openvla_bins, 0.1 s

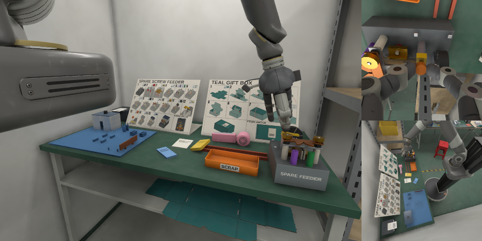R 333 5 600, 28 95 17, 33 -26 91, 13, tips 0 -21 176, 30 95 176, 0 16 178, -30 98 175. Base. Camera 1130, -1 -96 -27

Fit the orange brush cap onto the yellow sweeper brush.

128 130 129 132 126 129 0 128 128 128 128 128 128 128 128 128 128 128 128 128 128 128
